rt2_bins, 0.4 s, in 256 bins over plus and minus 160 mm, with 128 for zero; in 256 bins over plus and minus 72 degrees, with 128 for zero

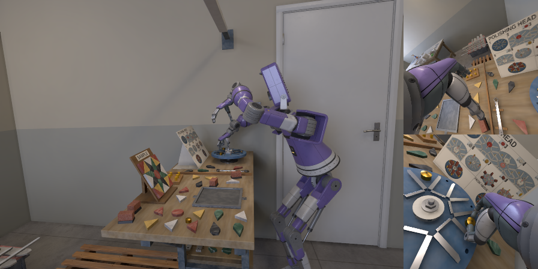R 395 -445 73, -1 0 -100, 100 -5 -1, 10, tips 16 30 106, 18 63 108, 7 45 63, -10 42 56. L 479 -79 343, 0 0 -100, -100 0 0, 96, tips 15 12 123, 21 -106 124, 4 -106 125, -13 -107 122. Base. Camera 821 1398 480, -13 -98 -15, -99 14 -5

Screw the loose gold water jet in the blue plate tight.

0 127 128 128 128 128 60 255 128 128 128 128 128 128 128 128 128 128 128 128 128 128 128 128 128 128 0 128 128 128 128 128 128 128 128 128 128 128 128 128 128 128
